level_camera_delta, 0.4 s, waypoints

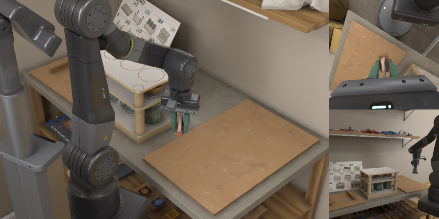R 53 949 1226, 0 100 0, -97 0 24, 25. Base. Camera 1142, 0 58 81, 100 -1 0

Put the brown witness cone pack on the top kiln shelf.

R471461561500551501475 B500500500
